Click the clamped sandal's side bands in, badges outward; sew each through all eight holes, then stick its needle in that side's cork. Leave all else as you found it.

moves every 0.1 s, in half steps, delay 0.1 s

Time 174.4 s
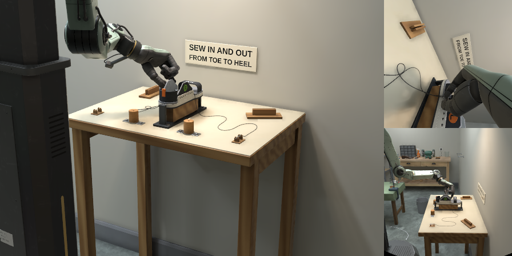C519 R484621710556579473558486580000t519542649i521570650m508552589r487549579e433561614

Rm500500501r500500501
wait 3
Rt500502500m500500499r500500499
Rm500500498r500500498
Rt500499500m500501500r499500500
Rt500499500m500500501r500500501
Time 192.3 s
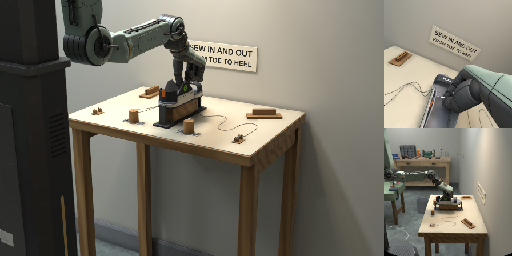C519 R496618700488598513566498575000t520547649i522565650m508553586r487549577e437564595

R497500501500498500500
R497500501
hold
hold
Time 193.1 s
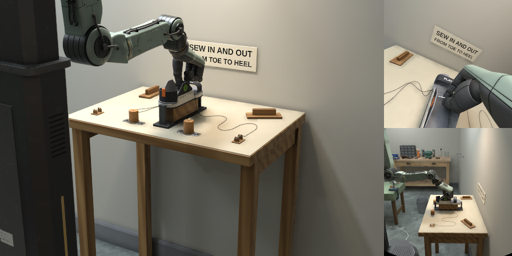C519 R496619700490599512564497577000t519547648i522566651m508553586r487549577e437564596

R502504501497496496500
hold
R500500500498500499500
hold
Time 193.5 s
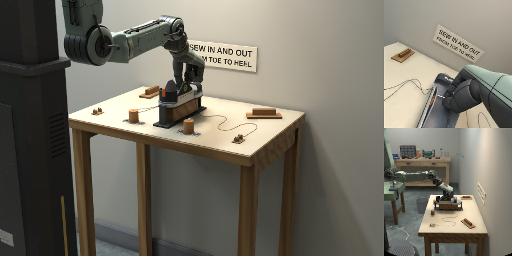C519 R496620700492599510562497579000t520547649i522566651m508553586r487549577e438564596

hold
hold
hold
R500496500
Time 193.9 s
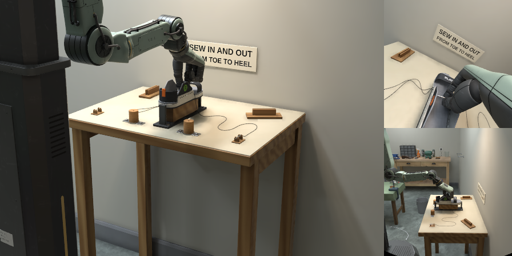C519 R496620700492599509562498579000t520547649i522566651m508553586r487549577e438564597

R499496502
hold
R496502503
hold
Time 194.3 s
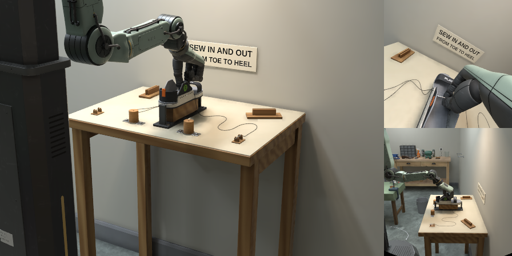C519 R496619700492599509562498579000t520547649i522566651m508553586r487549577e438564597

R496500503
R496500503
hold
hold
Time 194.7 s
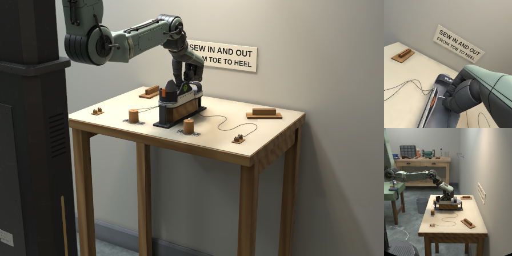C519 R495619700492599509562498579000t519548648i522566651m508553586r487549577e438564597

R497502501
R498504499
R500504500
R500504500
hold
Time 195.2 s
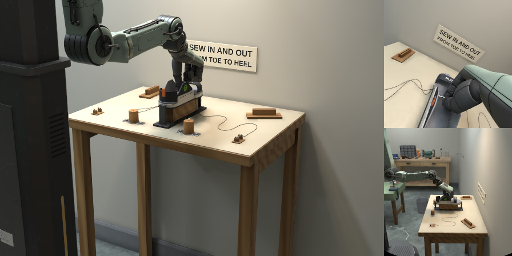C519 R495620700492599509562498579000t519548648i522566651m508553586r487549577e438564597

hold
hold
R500500500
R503500499
R504498500
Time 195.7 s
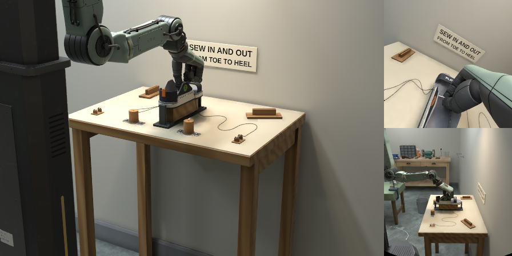C519 R495620700492599509562498579000t519547648i522566651m508553586r487549577e438564597

hold
hold
R500498500
hold
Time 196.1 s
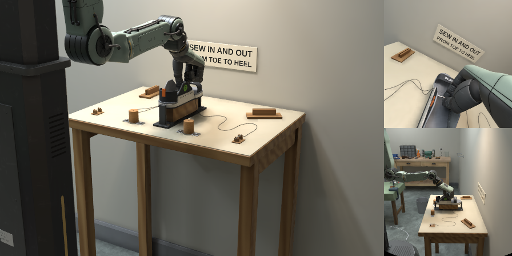C519 R496620700492599509562498579000t519547648i522566651m508553586r487549577e438564597

hold
hold
R499500502
R496500503
R496500503
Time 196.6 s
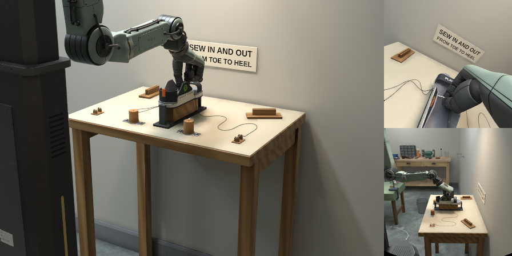C519 R496620700492599509562498579000t519547648i522566651m508553586r487549577e438564597

R496502503
hold
hold
hold
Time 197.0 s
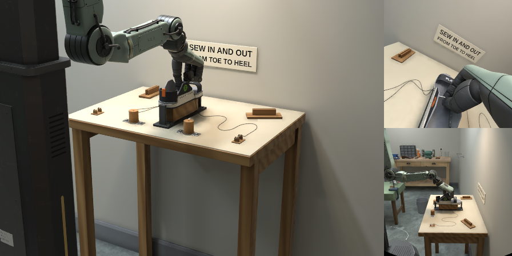C519 R495620701492599509562498579000t519548648i522566651m508553586r487549577e438564597

R501500498
R505498496
R504496497
R503496499
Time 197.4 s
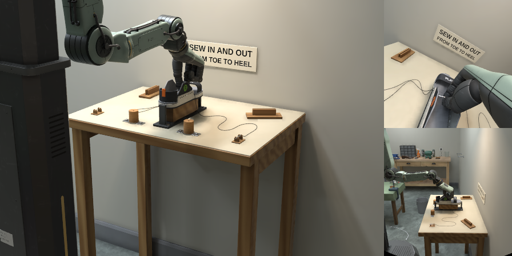C519 R496620700492599509562498579000t519548648i522566651m508553586r487549577e438564597

hold
R500498500
hold
hold
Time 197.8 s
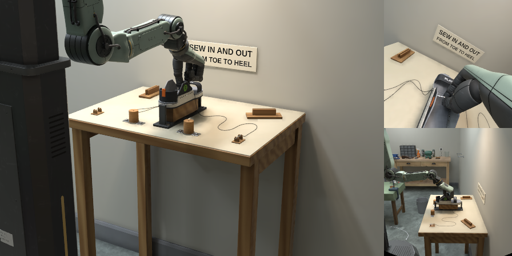C519 R496619700492599509562498579000t520548648i522566651m508553586r487549577e438564597

hold
R500502500503498504500
R500502500506500506500
R500502500506500506500
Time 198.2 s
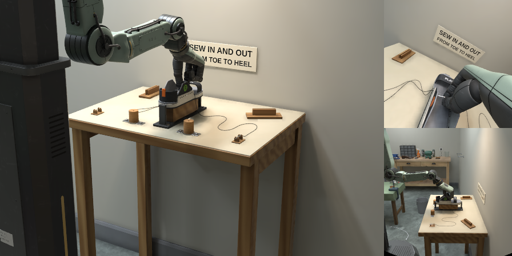C519 R496619700490599510561498579000t520548648i522566651m508553586r487549577e438564597

R498502499
R497502501
hold
R497500501
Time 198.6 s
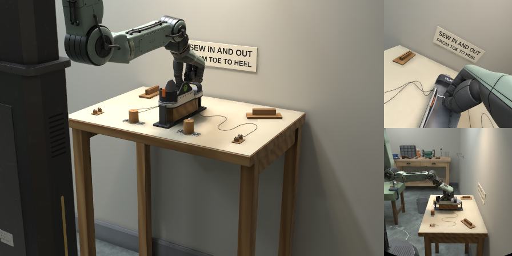C519 R495620701488599512561497579000t520548648i522566651m508553586r487549577e438564596

hold
hold
R500500500
hold
R496502503499500502500
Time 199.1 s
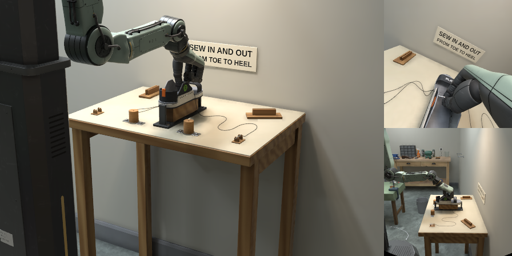C519 R495620701488599512561497579000t520548648i522566651m508553586r487549577e438564596

R494502503499498502500
R494502503
R495502504499498502500
R495500504
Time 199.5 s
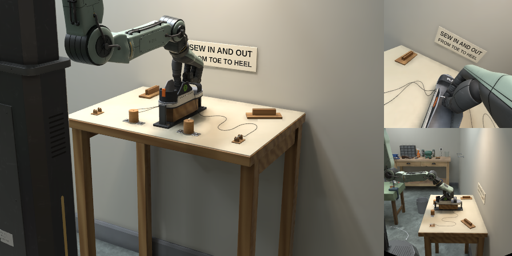C519 R494620701488599512561498580000t520548648i522566651m508553586r487549577e438564597

R495500504
hold
hold
hold
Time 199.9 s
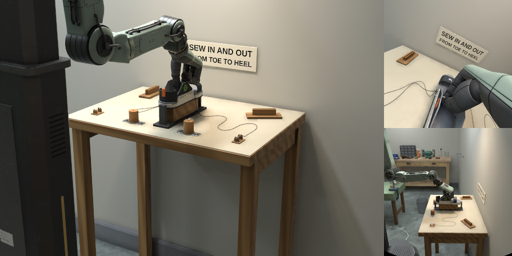C519 R493620702487598511560499580000t520548648i522566651m508553586r487549577e438564597

hold
hold
R500498500
R501496498
hold
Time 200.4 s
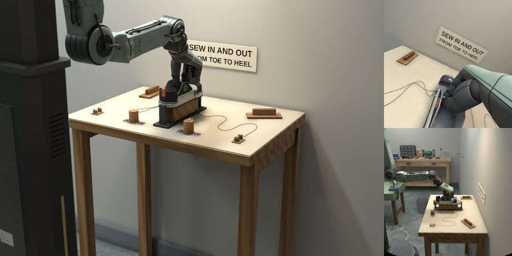C519 R493620702487598511560499580000t520548648i522566651m508553586r487549577e438564597

R503498499
R504496497
hold
hold
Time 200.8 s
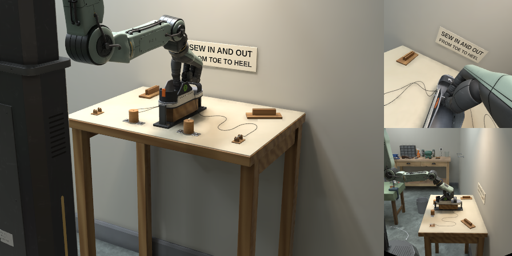C519 R493620702487598511560499580000t520547648i522566651m508553586r487549577e438564597

hold
hold
hold
R503498499
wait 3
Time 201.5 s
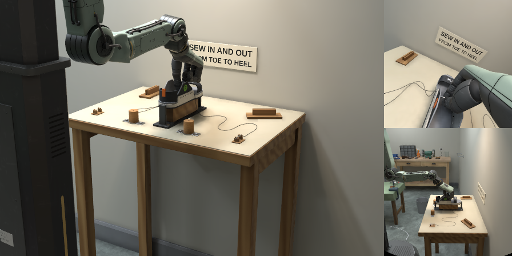C519 R494619701487598511560499580000t520547648i522566651m508553586r487549577e438564597

R500500500
R498502499
R495504502
R493504505
R493502505500496500500
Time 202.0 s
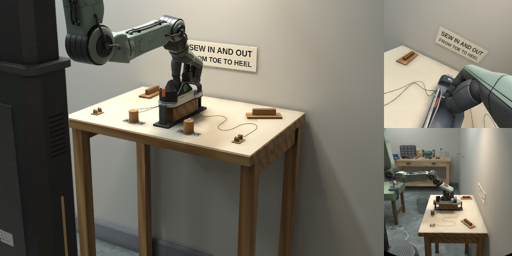C519 R493620702487598511560499580000t520548648i522565651m508553586r487549577e438564597

R494500503500494500500
R494500503
hold
R495500502
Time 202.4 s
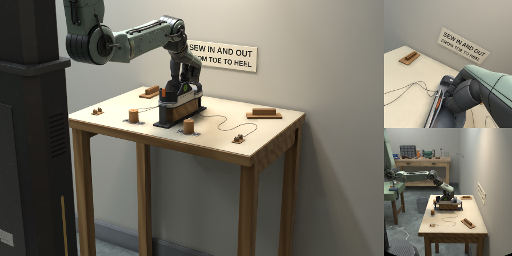C519 R492620702487599511558499581000t519548648i522566651m508553586r487549577e438564597

hold
hold
hold
R500502500
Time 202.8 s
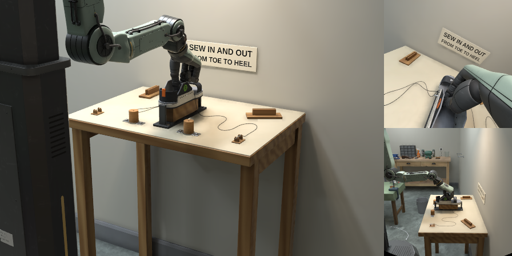C519 R492620703487599511558499581000t519548648i522566651m508553586r487549577e438564597

hold
R500502500499498497500
R497502501497498496500
hold
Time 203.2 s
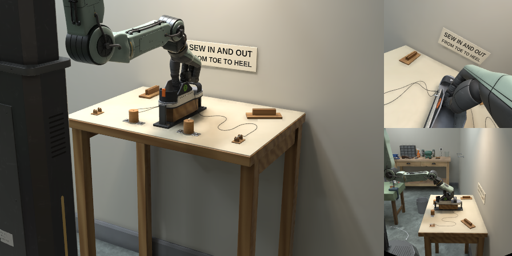C519 R492620703488599510557499582000t519548648i522566651m508553586r487549576e438564598

R496500503498500499500
R496500503
R496500503
hold
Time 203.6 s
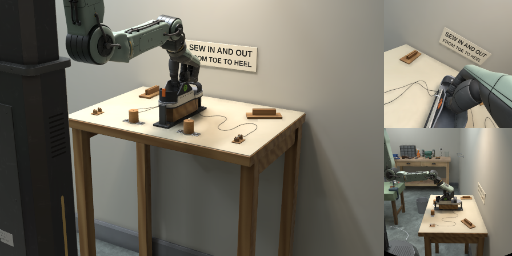C519 R492620703489599509557499582000t519547648i522566651m508553586r487549577e438564598

hold
Rt501502500
Rt500501500i500499500
Rt500499500i500501500
hold
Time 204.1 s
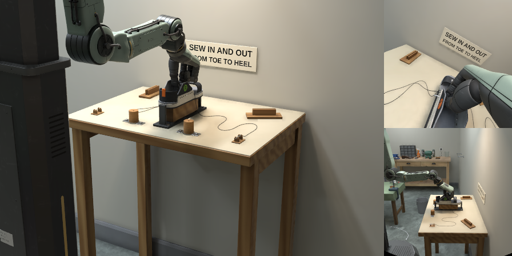C519 R491620703489599509557499582000t519547649i522566651m508553586r487549577e438564598

Rt500499500i500501500
Rt501498500i500501500
Rt501497500i500503500
hold
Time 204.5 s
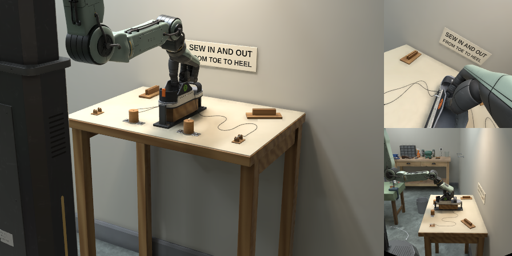C519 R491620703489599509557499582000t519546649i522567651m508553586r487549577e438564598

Rt500498500
hold
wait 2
R504476497
R506450497
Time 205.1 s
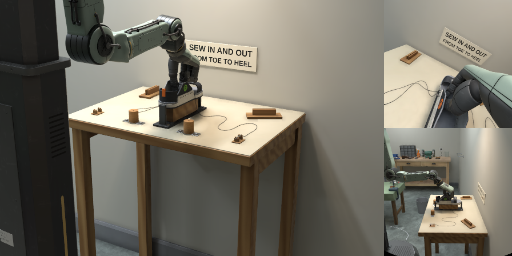C519 R491620703489599509557499582000t519544648i522570651m508553586r487549577e438564598

R500432500498500495500m500500502r500500501
R487428507494500490500m500500503r500500502
R471452516489500483500i500499499r500500502
R463484521485502473500t500498500i499501499m500500502r500500502
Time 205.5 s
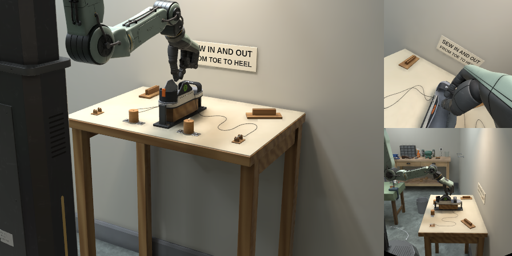C519 R491607703493599508557498582000t519543648i522570651m508553587r487548577e438564598

R467504518483502468500t500497500i499502500
R476512514483502468500
R484516509483502468500
R487520507483500468500
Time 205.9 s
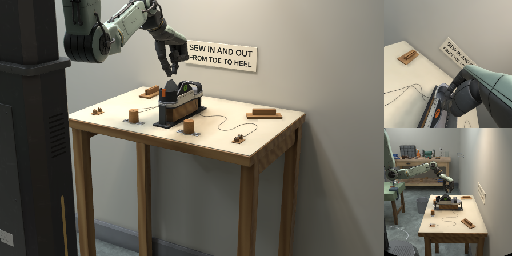C519 R485606706515599496558495581002t519541648i521571650m508553589r487548579e436563601

R488522505483500468500
R488522505483502468500
R488524505482502467500
R488524505482502467500
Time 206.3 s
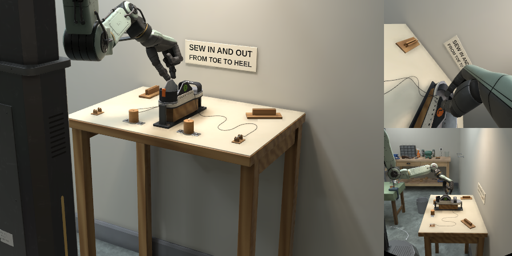C519 R484610707536592485557491582003t519540648i521572651m508553589r487548579e434563604

R490524506485502469500
R491522504486502472500
R495512502491500484500
hold
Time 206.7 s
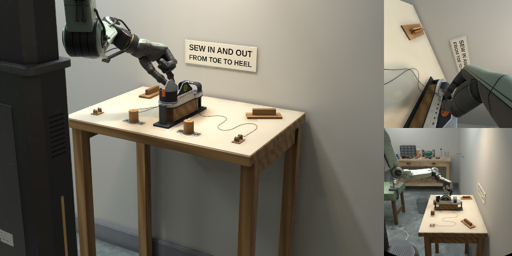C519 R482615707559576472555487582003t519540648i521572651m508553589r487548579e432562611

R501500498500500500500
hold
hold
hold
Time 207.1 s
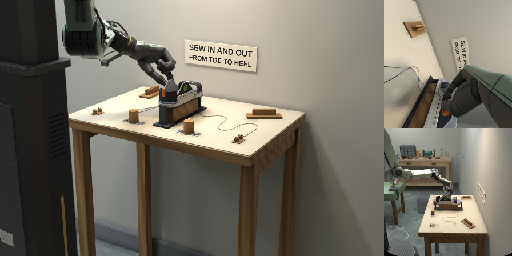C519 R482615707561574472555486582003t519540648i521572651m508553589r487548579e432562611

hold
hold
R502500501505500507500t500501500i500499500
R501502503509500516500
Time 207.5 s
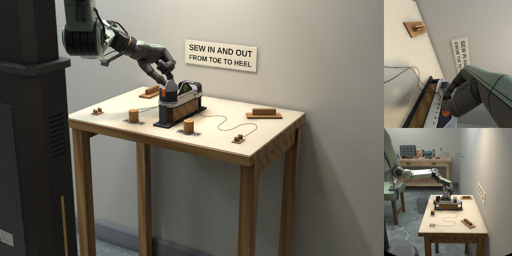C519 R482615707561574472555486582003t519540648i521572651m508553589r487548579e432562611

R501504503512500520500
R502504501513500521500
R503504499513500521500
R504504502512500520500
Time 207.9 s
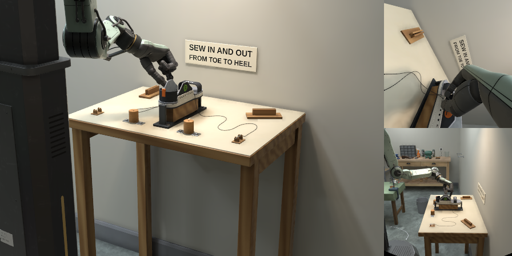C519 R482616708551583477557488581001t519541649i521571651m508553589r487548579e433562608

hold
hold
R498500499
hold
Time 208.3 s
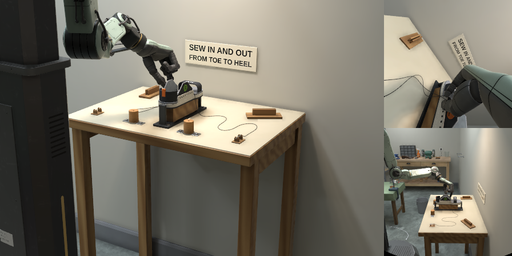C519 R482617709542589482558489581001t519541649i521571651m508553589r487548579e434563606

hold
hold
hold
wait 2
R506508497
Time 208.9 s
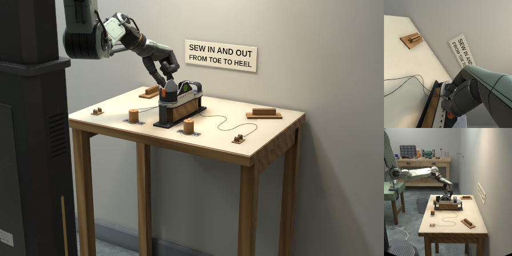C519 R482617708542589482558489581001t519541649i521571651m508553589r487548579e434563606

R511514492
R511516492
R507514495
R504508497
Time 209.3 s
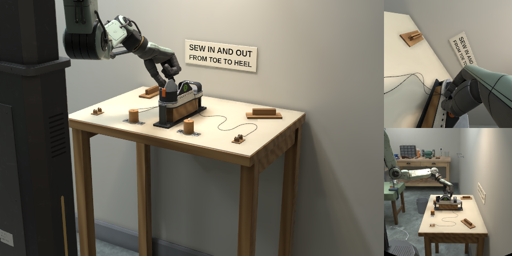C519 R483619707542589482558489581001t519541649i521571651m508553589r487548579e434563605

Ri500501500
hold
hold
hold
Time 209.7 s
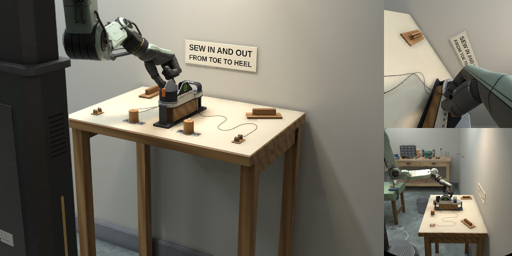C519 R484621707542589483558489581001t519541649i522570650m508553589r487548579e434563605

R504500497i499502500
hold
hold
R506500497t501501500i500500501
Rt500505500i500497501
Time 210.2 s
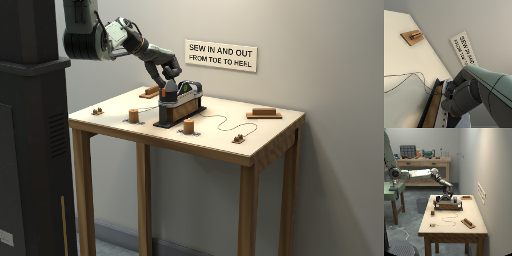C519 R484621707542589483558489581001t519541649i521570650m508553589r487548579e434563605

hold
Rt500505500i500495500
R505502496t500505500i501494499
Rt500505500i501493499
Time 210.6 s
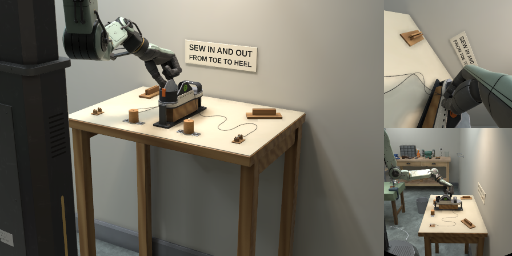C519 R484620708542589483558489581000t520545649i522568651m508553589r487548579e434563605

Rt500503499i501495499
R503502495500500500500t499504498i500494498m500500498r500500498
R504502497t499505498i500493498m500500496r500500497
Rr500500497
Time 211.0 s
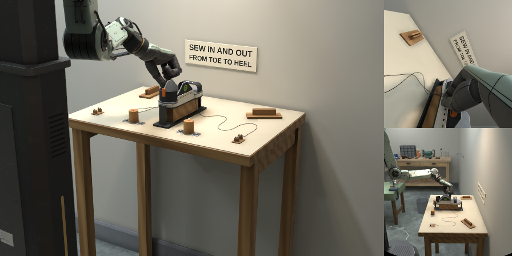C519 R484620707542589483558489581000t521546649i522564651m508553589r487549579e434563605

Ri501495499m500500497r500501497
hold
hold
hold
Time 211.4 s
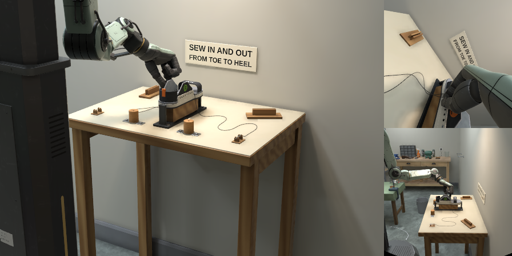C519 R484620707542589483558488581000t521546649i522564651m508553585r486549575e434563605

R498504499
R496506500
R493508501
R494508503
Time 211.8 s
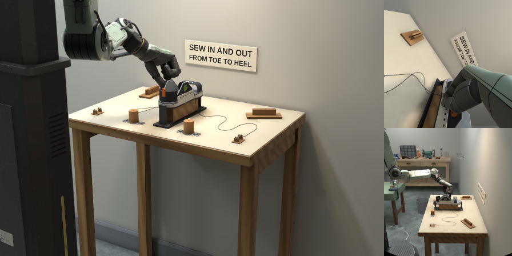C519 R484621707542589483558489581000t520546649i522564651m508553584r486550575e434563605

R494508503
R496508503
hold
R500502500
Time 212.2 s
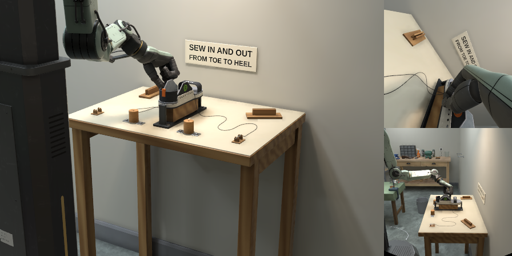C519 R482623708542589483558489581000t519546649i522564651m508553584r486550575e434563606

hold
hold
R500502500t501505499i500496499
Rt501501499i500500499m500500502r500499502
Rt501496500i499507500m500500504r500499504
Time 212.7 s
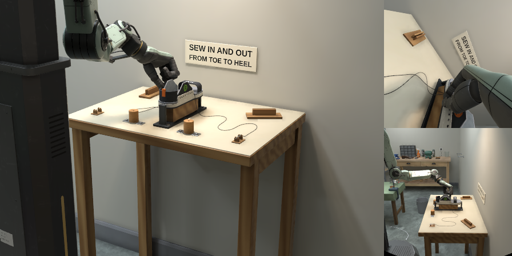C519 R482623708542589483558489581000t518546649i522564651m508553584r486550575e434563606

Rt501495500i499508500m500500505r500499505
Rt501495500i498511500
Ri499507499
Rt501499500i500503499
